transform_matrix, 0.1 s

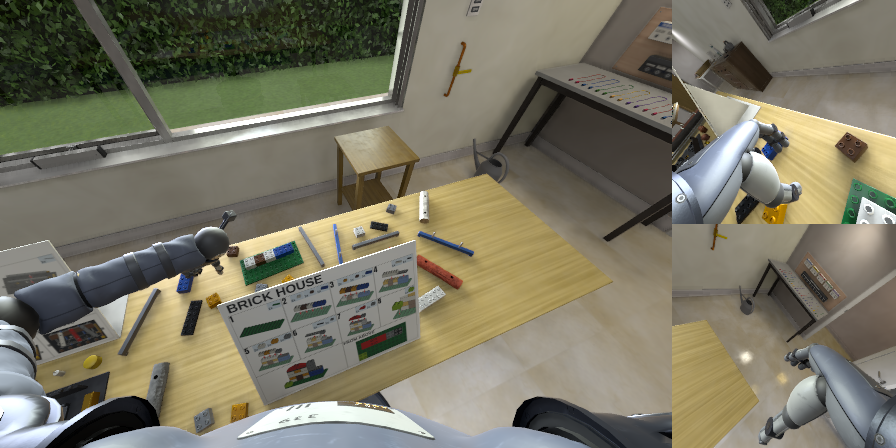R 477 -698 487, 0 0 -100, 69 -72 0, 96, tips 15 -12 123, 21 106 124, 4 106 125, -13 107 122, -28 104 102. L 460 382 58, 0 1 -100, -21 -98 -1, 54, tips 15 -12 124, 24 -81 125, 7 -81 126, -10 -41 66, -22 -39 59. Base. Head 0 52. Camera 126 0 697, 62 0 -78, 0 -100 0
right matrix: 0.721 0.693 0.000 0.477 0.693 -0.721 -0.004 -0.698 -0.003 0.003 -1.000 0.487; gripper: 0.096; thumb: 0.015 -0.012 0.123; index: 0.021 0.106 0.124; middle: 0.004 0.106 0.125; ring: -0.013 0.107 0.122; little: -0.028 0.104 0.102
left matrix: 0.978 -0.207 0.002 0.460 -0.207 -0.978 0.010 0.382 0.000 -0.010 -1.000 0.058; gripper: 0.054; thumb: 0.015 -0.012 0.124; index: 0.024 -0.081 0.125; middle: 0.007 -0.081 0.126; ring: -0.010 -0.041 0.066; little: -0.022 -0.039 0.059
base: 0.000 0.000 0.000
head: 0.001 0.900

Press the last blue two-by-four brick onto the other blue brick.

right matrix: 0.721 0.693 0.000 0.477 0.693 -0.721 -0.004 -0.698 -0.003 0.003 -1.000 0.486
left matrix: 0.998 -0.069 0.001 0.452 -0.069 -0.998 0.001 0.414 0.001 -0.002 -1.000 0.056; middle: 0.007 -0.082 0.126; little: -0.021 -0.039 0.059
base: 0.000 0.000 -0.001
